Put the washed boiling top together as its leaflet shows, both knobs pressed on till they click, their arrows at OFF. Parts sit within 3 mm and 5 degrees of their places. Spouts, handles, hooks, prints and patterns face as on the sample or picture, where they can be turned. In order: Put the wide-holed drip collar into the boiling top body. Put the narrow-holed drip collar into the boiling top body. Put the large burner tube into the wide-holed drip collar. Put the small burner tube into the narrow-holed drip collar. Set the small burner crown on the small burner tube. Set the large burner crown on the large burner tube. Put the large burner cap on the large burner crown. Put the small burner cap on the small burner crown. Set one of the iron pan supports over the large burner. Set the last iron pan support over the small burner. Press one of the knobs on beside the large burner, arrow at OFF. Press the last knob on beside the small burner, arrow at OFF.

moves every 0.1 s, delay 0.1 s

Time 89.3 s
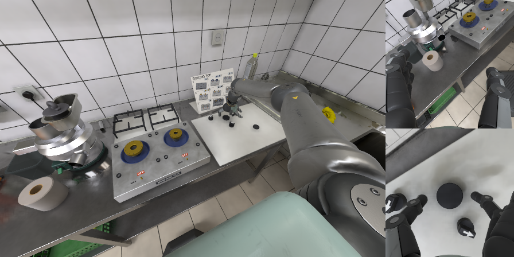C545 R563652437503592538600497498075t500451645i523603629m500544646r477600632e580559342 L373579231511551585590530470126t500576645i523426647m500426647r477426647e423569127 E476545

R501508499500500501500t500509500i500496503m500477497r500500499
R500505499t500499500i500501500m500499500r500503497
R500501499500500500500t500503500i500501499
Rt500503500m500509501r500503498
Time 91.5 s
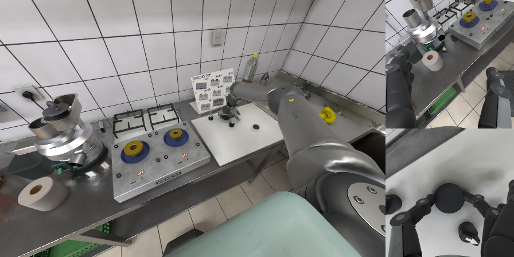C545 R563655437503593538600498498046t500466644i523596635m500530646r477592638e579561342 L373579231511551585590530470126t500576645i523426647m500426647r477426647e423569127 E476545

R487472490500497500500i500493504m500451475
R477470484500495500500i500493504r500499500
R466473477500493500500i500493504
R459478472500491500500i500493504
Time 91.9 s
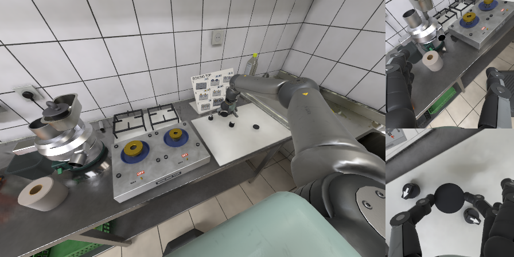C545 R555644432501592538600498503046t500466644i523587640m500530646r477586642e584554341 L373579231511551585590531470126t500576645i523426647m500426647r477426647e423569127 E476545

R457482471500490500500i500493504
R456484470500490500500i500494503
R456485470500490500500e497488500
R456485470499490501500e493489502
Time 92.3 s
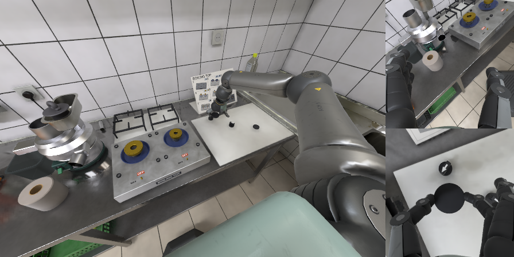C545 R536637418496592538598497518046t500466644i523580644m500530646r477584643e588549339 L373579231511551585590531470126t500576645i523426647m500426647r477426647e423569127 E476545

R456485471499490501500e492491502
R456485470500490500500e489491503
R457486470500490500500e486492504
R456486470499490500500e483490504
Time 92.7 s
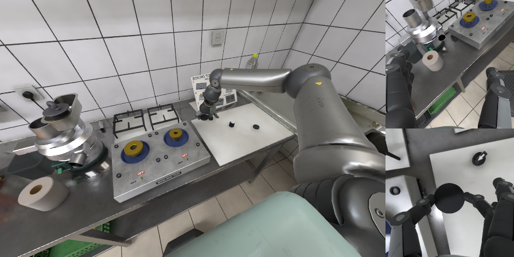C545 R516631405490592537594497533046t500466644i523579645m500530646r477584643e585544340 L373579231511551585590530470126t500576645i523426647m500426647r477426647e423569127 E476545

R456485470500490500500
R456484470500490500500
R457485470499490500500
R456486471500490501500
